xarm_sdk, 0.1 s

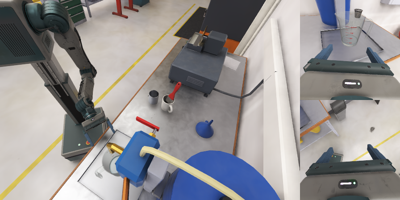R 437 -383 1398, 49 11 -87, 29 -96 4, 110. L 526 326 1018, 88 33 -35, 35 -94 -1, 110. Camera 853 444 1719, -57 22 -79, 29 96 6
right.set_servo_cartesian([436.5, -382.6, 1398.5, 177.2, -29.8, 18.1])
right.set_gripper_position(850)
left.set_servo_cartesian([525.6, 326.1, 1018.1, -179.0, -69.8, 19.7])
left.set_gripper_position(850)

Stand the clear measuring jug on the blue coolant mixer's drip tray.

right.set_servo_cartesian([436.6, -382.8, 1398.4, 177.2, -29.9, 18.2])
left.set_servo_cartesian([509.5, 320.5, 1029.3, -179.0, -69.9, 19.8])
